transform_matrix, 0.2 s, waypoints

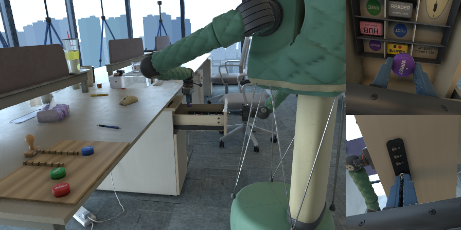R 450 -251 605, 87 49 0, 0 0 -100, 4. L 707 -120 666, 1 -3 -100, -37 93 -3, 39. Base. Camera -412 1295 1140, 64 -71 -29, -75 -66 -5
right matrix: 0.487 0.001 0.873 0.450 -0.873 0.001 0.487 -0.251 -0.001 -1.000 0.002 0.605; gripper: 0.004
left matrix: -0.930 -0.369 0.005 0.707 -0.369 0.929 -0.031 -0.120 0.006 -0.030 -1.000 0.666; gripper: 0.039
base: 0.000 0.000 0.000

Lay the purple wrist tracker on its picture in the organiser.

right matrix: 0.487 0.000 0.874 0.450 -0.874 0.002 0.487 -0.252 -0.001 -1.000 0.001 0.604; gripper: 0.000
left matrix: -0.902 -0.432 0.014 0.740 -0.433 0.901 -0.033 -0.173 0.002 -0.036 -0.999 0.640; gripper: 0.030
